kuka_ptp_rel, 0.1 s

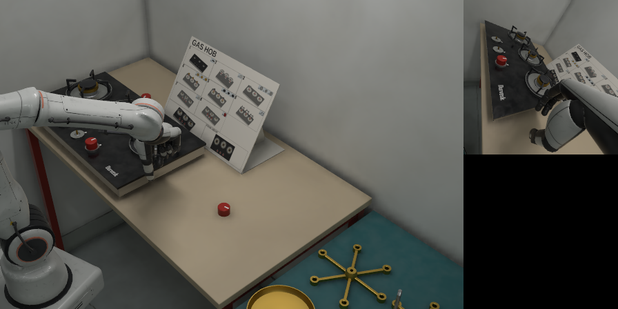R joints 28 -14 130 25 57 -90, 467 -81 107, -2 2 -100, 91 41 -1, 44, tips 21 33 177, 33 99 178, 8 99 178, -14 57 94, -30 56 85. Torso joints 367. Base. Camera -591 -940 1187, 69 39 -61, 49 -87 0

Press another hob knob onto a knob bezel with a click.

PTP_REL {A1 1.20, A2 0.30, A3 0.09, A4 -0.18, A5 -2.97, A6 4.97}
